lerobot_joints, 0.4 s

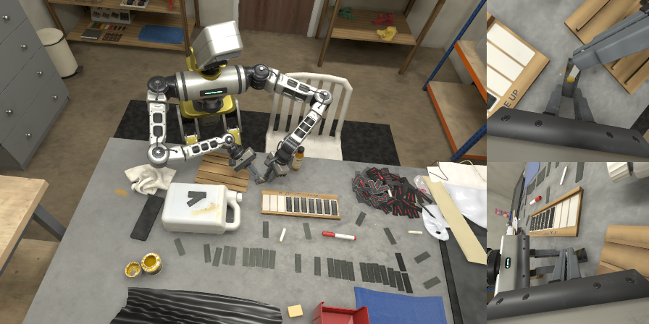R joints 71 12 -98 113 17 -65 124, 414 129 752, 61 53 -58, 9 -78 -62, 1. L joints 74 60 -86 111 -90 67 -35, 413 186 717, 4 -34 -94, -99 -12 0, 23. Torso joints 241. Base. Camera 1090 -157 1848, -56 18 -81, 25 97 4
{"right_j1.pos": 71.3, "right_j2.pos": 12.4, "right_j3.pos": -97.6, "right_j4.pos": 112.6, "right_j5.pos": 17.0, "right_j6.pos": -64.6, "right_j7.pos": 124.3, "right_grip.pos": 1, "left_j1.pos": 73.7, "left_j2.pos": 59.6, "left_j3.pos": -85.9, "left_j4.pos": 110.7, "left_j5.pos": -89.9, "left_j6.pos": 66.8, "left_j7.pos": -34.6, "left_grip.pos": 21, "t1.pos": 241.0, "forward.pos": 0.0, "left.pos": 0.0, "turn_left.pos": 0.0}

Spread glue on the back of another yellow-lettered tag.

{"right_j1.pos": 70.2, "right_j2.pos": 7.0, "right_j3.pos": -96.9, "right_j4.pos": 108.1, "right_j5.pos": 17.4, "right_j6.pos": -65.4, "right_j7.pos": 123.8, "right_grip.pos": 0, "left_j1.pos": 73.6, "left_j2.pos": 59.5, "left_j3.pos": -85.9, "left_j4.pos": 110.4, "left_j5.pos": -89.6, "left_j6.pos": 66.8, "left_j7.pos": -34.8, "left_grip.pos": 12, "t1.pos": 240.7, "forward.pos": -0.1, "left.pos": 0.1, "turn_left.pos": 0.0}
